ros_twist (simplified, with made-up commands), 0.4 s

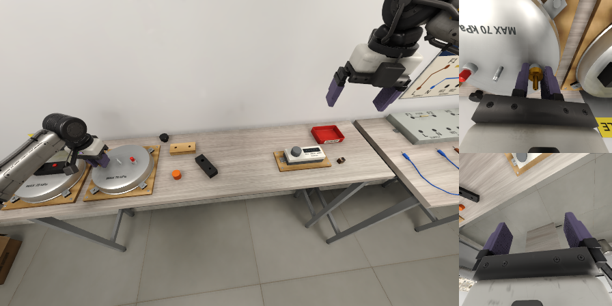R 610 -213 368, 0 0 -100, 0 -100 0, 94. L 523 549 75, 0 0 -100, -13 99 0, 24. Base. Camera 235 12 592, 62 10 -78, 16 -99 0

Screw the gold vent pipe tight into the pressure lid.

right_twist: {linear: {x: 0.000, y: 0.000, z: 0.000}, angular: {x: 0.00, y: 0.00, z: 0.00}}
right_gripper: {position: 0.094}
left_twist: {linear: {x: 0.000, y: 0.000, z: 0.000}, angular: {x: 0.00, y: 0.00, z: -0.01}}
left_gripper: {position: 0.039}
cmd_vel: {linear: {x: 0.000, y: 0.000}, angular: {z: 0.000}}
